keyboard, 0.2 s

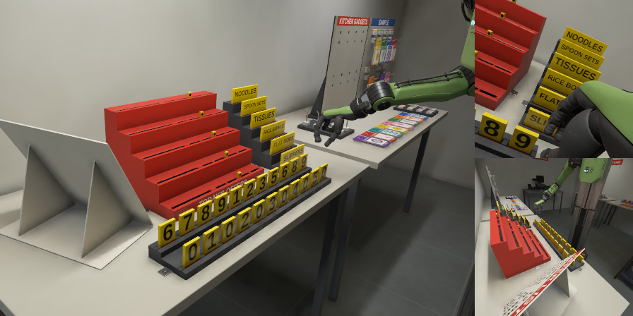R 306 390 1201, -26 96 -4, -72 -17 67, 18, tips 15 30 125, 23 63 126, 6 63 126, -10 40 66. Base. Camera 526, 2 36 93, 100 -7 0

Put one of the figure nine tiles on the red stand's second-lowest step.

> d4 r2 s1 B 8 0 0.5
